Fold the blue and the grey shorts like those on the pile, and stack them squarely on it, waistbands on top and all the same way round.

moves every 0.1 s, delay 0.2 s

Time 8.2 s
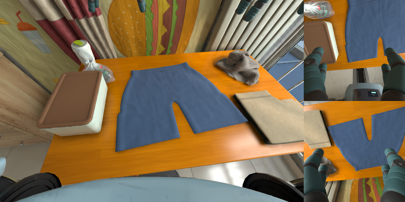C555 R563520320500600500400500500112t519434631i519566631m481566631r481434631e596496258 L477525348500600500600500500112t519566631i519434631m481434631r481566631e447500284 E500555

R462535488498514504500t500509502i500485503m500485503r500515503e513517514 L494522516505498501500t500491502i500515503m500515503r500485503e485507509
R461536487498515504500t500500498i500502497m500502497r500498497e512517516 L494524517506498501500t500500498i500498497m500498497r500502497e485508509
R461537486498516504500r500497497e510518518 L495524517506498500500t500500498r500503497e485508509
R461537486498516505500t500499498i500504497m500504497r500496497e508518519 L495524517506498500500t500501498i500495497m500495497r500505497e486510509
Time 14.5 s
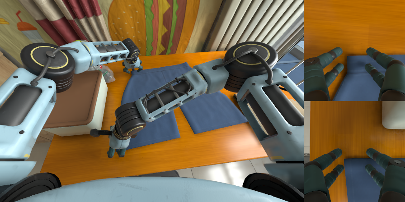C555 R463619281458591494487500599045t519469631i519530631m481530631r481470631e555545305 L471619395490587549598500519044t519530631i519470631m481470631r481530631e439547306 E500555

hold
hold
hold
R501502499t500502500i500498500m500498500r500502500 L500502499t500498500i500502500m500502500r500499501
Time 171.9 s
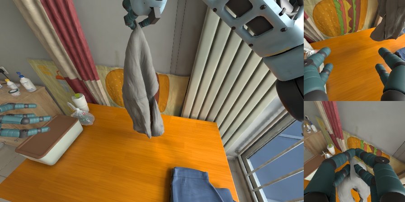C540 R488507356459546578589500546000t519497631i519506632m481504631r481488632e569525286 L407569313544557569585500447090t519553631i519447631m481447631r481553631e389594224 E508540

hold
hold
hold
hold
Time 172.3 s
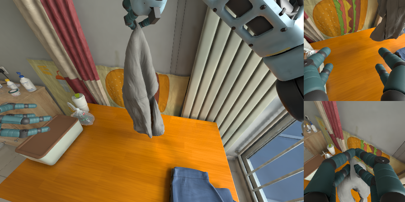C540 R488507356459546578589500546000t519497631i519506632m481504631r481488632e569525286 L407569313544557569585500447090t519553631i519447631m481447631r481553631e389594224 E508540

hold
hold
hold
hold
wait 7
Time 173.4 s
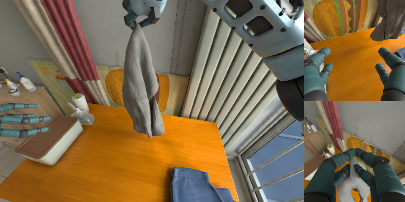C540 R488507356459546578589500546000t519497631i519506632m481504631r481488632e569525286 L407569313544557569585500447090t519553631i519447631m481447631r481553631e389594224 E508540

hold
hold
hold
hold
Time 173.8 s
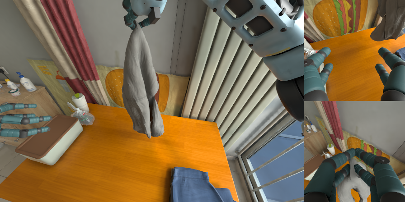C540 R488507356459546578589500546000t519497631i519506632m481504631r481488632e569525286 L407569313544557569585500447090t519553631i519447631m481447631r481553631e389594224 E508540

hold
hold
hold
hold
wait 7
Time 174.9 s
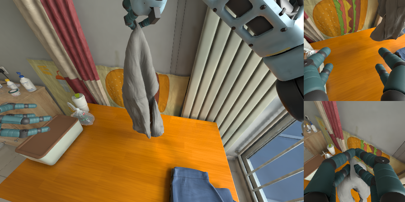C540 R488507356459546578589500546000t519497631i519506632m481504631r481488632e569525286 L407569313544557569585500447090t519553631i519447631m481447631r481553631e389594224 E508540

hold
hold
hold
hold
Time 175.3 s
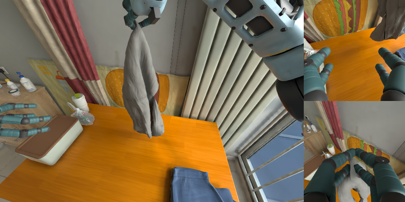C540 R488507356459546578589500546000t519497631i519506632m481504631r481488632e569525286 L407569313544557569585500447090t519553631i519447631m481447631r481553631e389594224 E508540

hold
hold
hold
hold
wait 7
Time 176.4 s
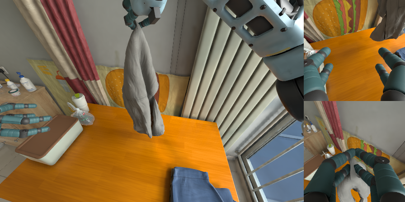C540 R488507356459546578589500546000t519497631i519506632m481504631r481488632e569525286 L407569313544557569585500447090t519553631i519447631m481447631r481553631e389594224 E508540

hold
hold
hold
hold
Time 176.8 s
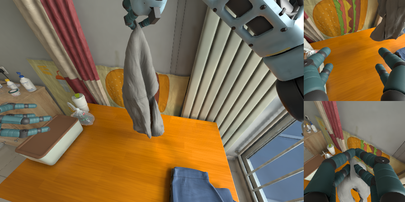C540 R488507356459546578589500546000t519497631i519506632m481504631r481488632e569525286 L407569313544557569585500447090t519553631i519447631m481447631r481553631e389594224 E508540

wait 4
L505495501504504497500i500501500m500501500r500498500
L508491505507508493500t500496500i500507501m500507501r500492501e501502502
L510488508510511490500t500498500i500501500m500501500r500499500e501504504
L511487509512512488500t500496501i500507501m500507501r500493501e501501502
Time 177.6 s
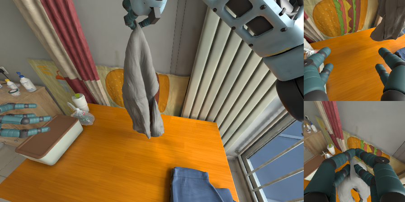C540 R488507356459546578589500546000t519497631i519506632m481504631r481488632e569525286 L407569313544557569584500446090t519553631i519447631m481447631r481553631e389594224 E508540

L511487509512512487500t500500499i500499499m500499499r500502499e500500500
L512487509513512487500t500501500i500499500r500501500e499498499
L512487509512512487500t500497500i500504500m500504500r500496500e498499502
L512487509512512488500t500499500i500501500m500501500r500499500e497499504
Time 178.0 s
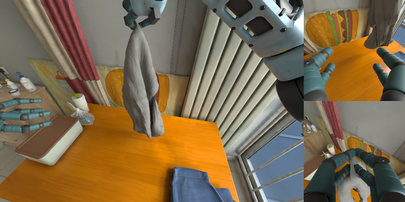C540 R488508356459546578589500546000t519497631i519506632m481504631r481488632e569525286 L411566316559543569577497436082t519550632i519452632m481452632r481547632e389595225 E508540

L512487510512512488500t500496500i500506500m500506500r500494500e496497506
L512487510513512488500t500501500i500499500m500499500r500501500e495496506
L512487510513512487500t500501500r500503500e496498510
L511487510513512487500t500500499r500503500e496498512
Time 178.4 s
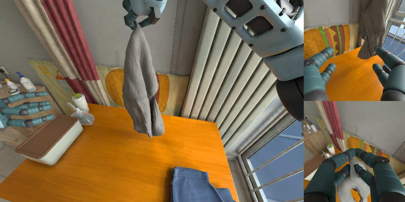C540 R488507356459546578589500546000t519497631i519506632m481504631r481488632e569525286 L414561320572526564567496426079t519548631i519453632m481453631r481546632e388594226 E508540

L512486510512512487500t500499500e496500516
L511488509511512488500e496499516
L509491506508509491500e496499512
L505494503505505495500
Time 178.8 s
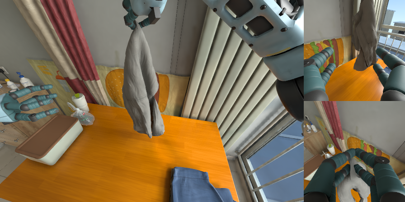C540 R488507356459546579589500546000t519497631i519506632m481504631r481488632e569525286 L418557323582507556556498417080t519548631i519452632m481452632r481548632e387594229 E508540

hold
hold
hold
hold
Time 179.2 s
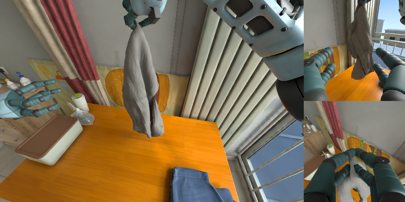C540 R488507356459547578589500546000t519497631i519506632m481504631r481488632e569524286 L420554325587497550550500413080t519548631i519452632m481452632r481548632e386593232 E508540

hold
hold
hold
hold
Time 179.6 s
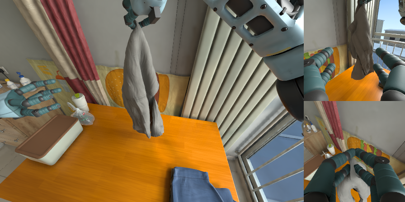C540 R488507356459546578589500546000t519497631i519506632m481504631r481488632e569524286 L420554325587497550550500413080t519548631i519452632m481452632r481548632e386593232 E508540

hold
hold
hold
hold
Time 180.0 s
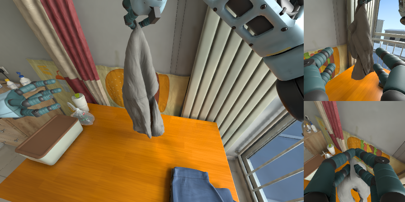C540 R488507356459546578589500546000t519497631i519506632m481504631r481488632e569525286 L420554325587497550550500413080t519548631i519452632m481452632r481548632e386593232 E508540

hold
hold
hold
hold
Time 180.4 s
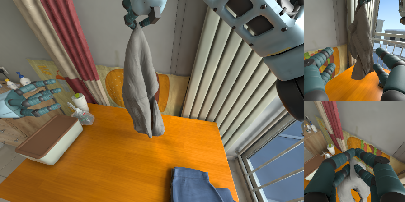C540 R488507356459546578589500546000t519497631i519506632m481504631r481488632e569525286 L420554325587497550550500413080t519548631i519452632m481452632r481548632e386593232 E508540

hold
hold
hold
hold
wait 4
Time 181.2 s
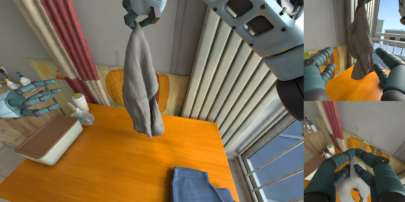C540 R488507356459546578589500546000t519497631i519506632m481504631r481488632e569525286 L420554325587497550550500413080t519548631i519452632m481452632r481548632e386593232 E508540

hold
hold
hold
hold
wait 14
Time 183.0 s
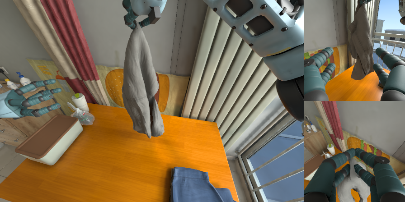C540 R488507356459546578589500546000t519497631i519506632m481504631r481488632e569525286 L420554325587497550550500413080t519548631i519452632m481452632r481548632e386593232 E508540

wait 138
L501500498
L500501499496500499500
L499503501490501496500e494489498
L498506503481503493500
L497509507471504489500e483469499
L497512511461505486500e479458501
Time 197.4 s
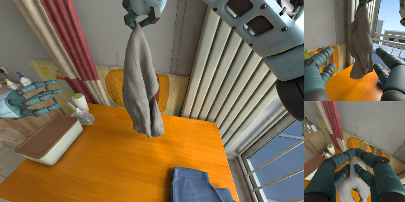C540 R488507356459546578589500546000t519497631i519506632m481504631r481488632e569525286 L420555325587498549549494413080t519548631i519452632m481452632r481548632e386592231 E508540

L498515516451505483500e476448507
L501520521443505480500e477443515
L506525527436504477500e480442526
L512531534430503474500e485444538
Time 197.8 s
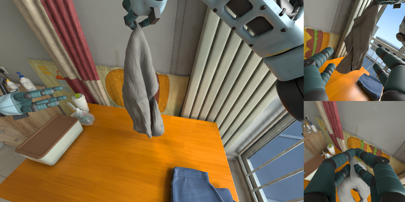C540 R488507356459546579589500546000t519497631i519506632m481504631r481488632e569525286 L419559329590504544540452422080t519548631i519452632m481452632r481548632e380581231 E508540

L518540539425502473500e491451551
L526550541421501472500e497461561
L533561537420503474500e506474569
Re498500500 L541568528421506475500e513490572
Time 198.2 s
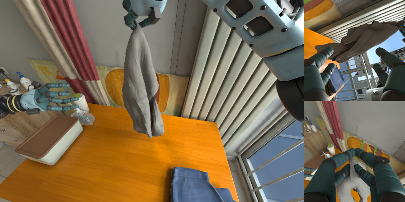C540 R488508356459546579589500546000t519497631i519506632m481504631r481488632e569525286 L422570340593508535517404478080t519548631i519452632m481452632r481548632e375564241 E508540

L546572515425511477500e521507572
L550573501430516478500e526522566
L551570488436519478500e530535558
L548564479442520479500e532543547
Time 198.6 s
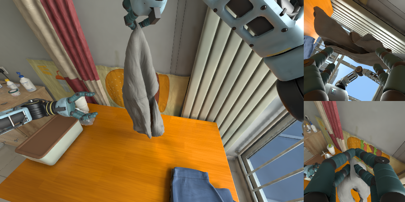C540 R488508356459546579589500546000t519497631i519506632m481504631r481488632e569525286 L434590348598506520493419558080t519548631i519452632m481452632r481548632e377558262 E508540

L542556473449519481500e531546535
L536548472457517482500e530545524
L529539473465514485500e527541518
L522529477473511488500e522533511
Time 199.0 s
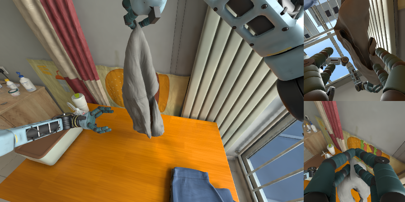C540 R488507355459547578589500546000t519497631i519506632m481504631r481488632e569524286 L448609342599489500497470595080t519548631i519452632m481452632r481548632e386569278 E508540

L514519483482507492500
L508511490
L504504495496502498500
L502501497
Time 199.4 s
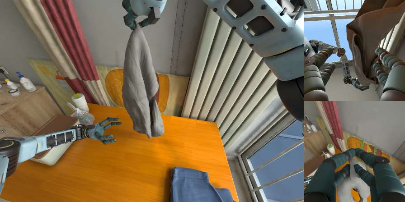C540 R488507355459546578589500546000t519497631i519506632m481504631r481488632e569524286 L454619336597475493506498600080t519548631i519452632m481452632r481548632e393580283 E508540

hold
hold
hold
hold
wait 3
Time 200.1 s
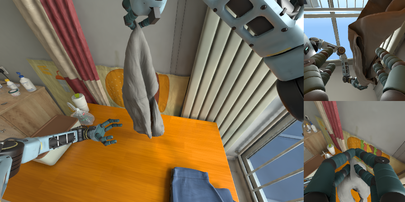C540 R488508355459546578589500546000t519497631i519506632m481504631r481488632e569524286 L455619335596474493508500600080t519548631i519452632m481452632r481548632e394581283 E508540

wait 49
L509497501
L517494504500502501500t500495500i500508500m500508500r500492500
L524492506t500496500i500503500m500503500r500497500
L527491506500503501500t500496500i500503500m500504500r500497500
L528492505500503500500t500499500i500501500r500499500
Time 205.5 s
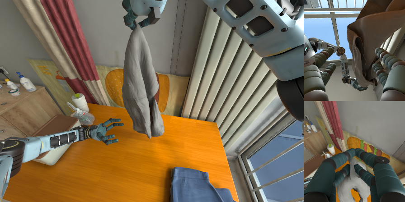C540 R488507355459546578589500546000t519497631i519506632m481504631r481488632e569524286 L457619336596474492508500600074t519545632i519455632m481455632r481545632e395581284 E508540

L528492504501503500500t500493499i500511499m500511499r500489499
L527492503501503500500t500496500i500503500m500503500r500497500
L528492501500503500500t500499500
L528492499t500499500i500499500m500499500r500501500
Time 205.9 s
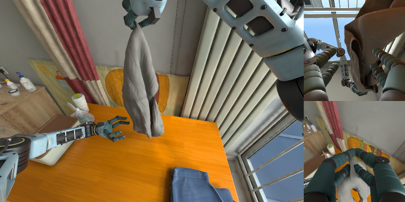C540 R488508355459547578589500546000t519497631i519506632m481504631r481488632e569524286 L465616338596474489512500599064t519540631i519461631m481461631r481539631e397582286 E508540

L528492498i500501500m500502500r500498500
L528492497t500495499i500508499m500508499r500492499
L528492497t500499500i500500499m500500499r500500499
L528492496i500500499m500499500r500501500
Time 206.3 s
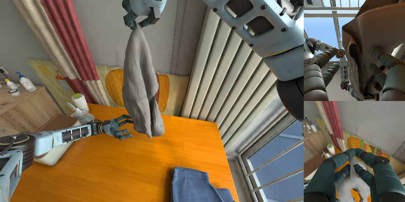C540 R488508355459546578589500546000t519497631i519506632m481504631r481488632e569524286 L474614338596474486514500599062t519539631i519461632m481461631r481539631e399582288 E508540

L527493496i500498500
L520494496
hold
hold
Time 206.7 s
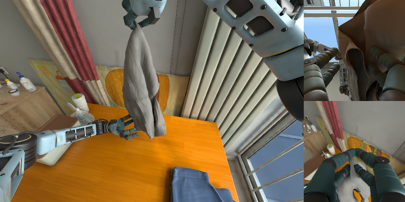C540 R488507355459546578589500546000t519497631i519506632m481504631r481488632e569524286 L482612337596474486514500599060t519538631i519462631m481462631r481538631e400582289 E508540

hold
hold
hold
hold
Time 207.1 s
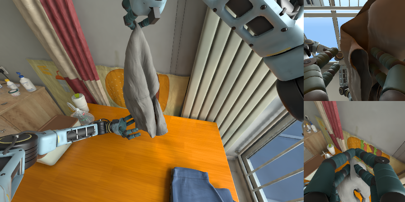C540 R488508355459546578589500546000t519497631i519506632m481504631r481488632e569524286 L484612337596474487514500599060t519538631i519462631m481462631r481539631e401582289 E508540

hold
hold
hold
hold
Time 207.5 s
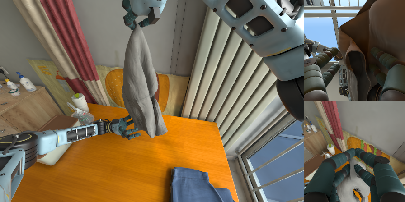C540 R488508355459546578589500546000t519497631i519506632m481504631r481488632e569524286 L484612337596474487514500599060t519538631i519462631m481462631r481539631e401582289 E508540

hold
hold
hold
Lt500497500i500503500m500503500r500497500
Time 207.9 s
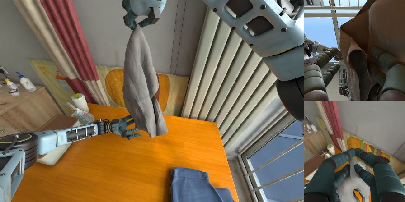C540 R488508355459546578589500546000t519497631i519506632m481504631r481488632e569524286 L484612337596474487514500599060t519538631i519462631m481462631r481539631e401582289 E508540

Lt500496500i500507500m500507500r500493500
Lt500498500i500502500m500502500r500498500
Lm500501500r500499500
Lt500497500i500501500m500502500r500498500
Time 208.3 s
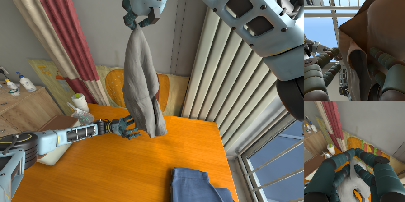C540 R488508355459546578589500546000t519497631i519506632m481504631r481488632e569524286 L484612337596474487514500599054t519535631i519466631m481465631r481535631e401582289 E508540

Lt500496499i500507499m500506499r500493499
Lt500498500i500502500m500502500r500498500
hold
Lt500498500i500501500m500502500r500499500
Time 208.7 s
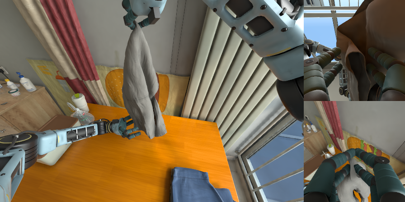C540 R488508355459546578589500546000t519497631i519506632m481504631r481488632e569524286 L484612337596474487514500599048t519532631i519469631m481468631r481532631e401582289 E508540

Lt500496499i500506499m500506499r500494499
Lt500498500i500502500m500502500r500498500
Lt500496500i500507499m500507499r500493499
Lt500490499i500514497m500515497r500485497
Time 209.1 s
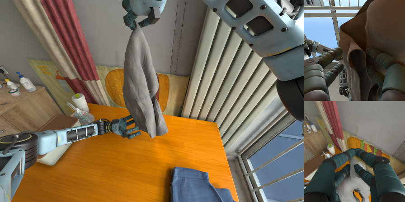C540 R488508355459546578589500546000t519497631i519506632m481504631r481488632e569524286 L484612337596474487514500599043t519530630i519471630m481471631r481529631e401582289 E508540

Lt500483496i500524493m500524493r500475493
Lt500482495i500525491m500525491r500474491
Li500516494m500516494r500484494
Lt500495500i500505500m500506499r500495499
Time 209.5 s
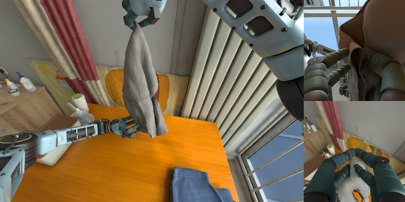C540 R488508355459546578589500546000t519497631i519506632m481504631r481488632e569524286 L484612337596474487514500599013t519517628i519488627m481488627r481512627e401582289 E508540

Lt500499501i500500502m500503500r500498500
Lt500505503i500492504m500495503r500505503
Lt500509503i500486505m500488504r500511504
Lt500509503i500486504m500487504r500513504
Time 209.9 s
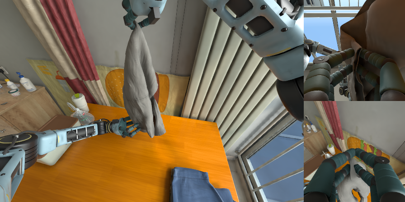C540 R488508355459546578589500546000t519497631i519506632m481504631r481488632e569524286 L484612337596474487514500599003t519512628i519493626m481491627r481509627e401582289 E508540

Lm500491502r500509502
Lt500499500i500498501m500498501r500502501
Lt500496499i500506499m500506499r500494499
Lt500491497i500514496m500514496r500486496
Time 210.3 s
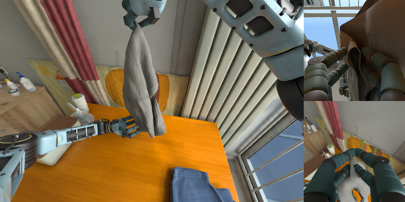C540 R488508355459546578589500546000t519497631i519506632m481504631r481488632e569524286 L484612337596474487514500599025t519521631i519480631m481479631r481520631e401582289 E508540

Lt500488496i500519493m500519493r500481493
hold
Lt500492498i500511496m500511496r500488496
Lm500511496
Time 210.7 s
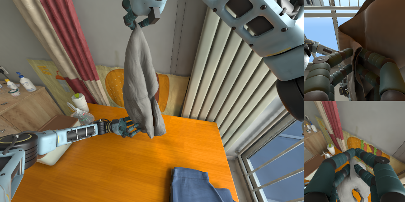C540 R488508355459546578589500546000t519497631i519506632m481504631r481488632e569524286 L484612337596474487514500599002t519511628i519493627m481491628r481509628e401582289 E508540

Lt500488495i500518491m500520490r500480490
Lt500486494i500520489m500522488r500479488
Lt500483491i500524485m500526484r500474484
Li500525485m500527484
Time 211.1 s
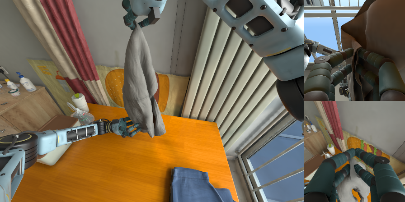C540 R488508355459546578589500546000t519497631i519506632m481504631r481488632e569524286 L484612337596474487514500599001t519510629i519493628m481491628r481508629e401582289 E508540

Lt500483491r500473483
hold
Lt500482491m500527483
hold
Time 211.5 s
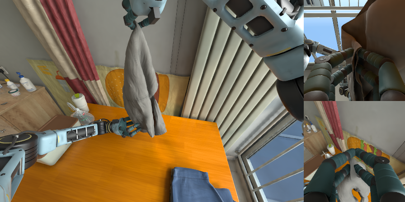C540 R488508355459546578589500546000t519497631i519506632m481504631r481488632e569524286 L484612337596474487514500599000t519510629i519493628m481492629r481508629e401582289 E508540

hold
Li500525484
hold
hold
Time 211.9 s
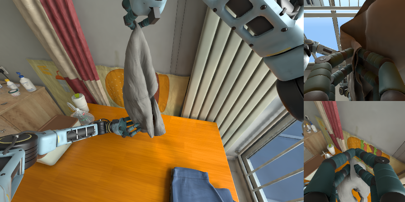C540 R488508355459546578589500546000t519497631i519506632m481504631r481488632e569524286 L484612337596474487514500599000t519510629i519493628m481492629r481508629e401582289 E508540

hold
hold
hold
hold
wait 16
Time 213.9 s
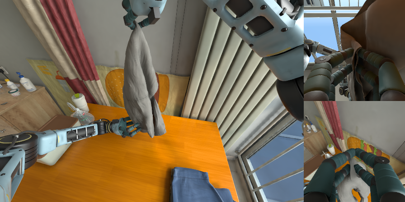C540 R488508355459546578589500546000t519497631i519506632m481504631r481488632e569524286 L484612337596474487514500599000t519510629i519493628m481492629r481508629e401582289 E508540

hold
hold
hold
hold
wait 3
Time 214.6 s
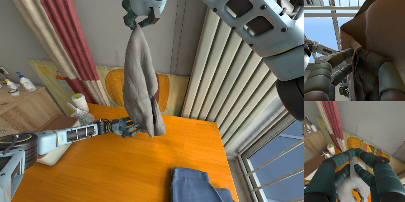C540 R488508355459546578589500546000t519497631i519506632m481504631r481488632e569524286 L484612337596474487514500599000t519510629i519493628m481492629r481508629e401582289 E508540

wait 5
R505500496500499500500 L489498499501500504500e495491501
R509501495500498500500 L477496499501500507500
R513504493 L467493499502500510500
R514506492500497500500 L463490498502500510500
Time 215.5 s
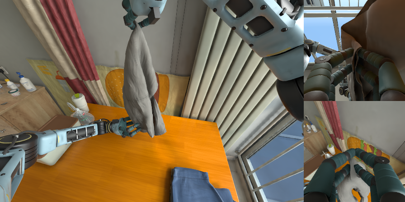C540 R488508355459546578589500546000t519497631i519506632m481504631r481488632e569524286 L483612337596475487514500599000t519510629i519493628m481492629r481508629e400582289 E508540

R515508492500497500500 L462488497502501511500
R515510492500497500500 L462486497502501511500
R516512493499497499500 L463485497502501511500
R516514492499497499500 L464483497502500510500
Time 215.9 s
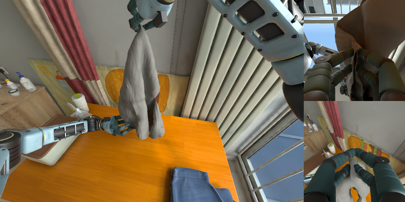C540 R492509354457546577587500549000t519497631i519506632m481504631r481488632e574527286 L473610337598485486514500599000t519510629i519493628m481492629r481508629e394575286 E508540

R516515492499497499500 L464483497501500510500
R516516491500497500500 L464482497501500511500
R516517491500497500500 L465481497502501511500
R516518491500497500500 L465480497502501511500
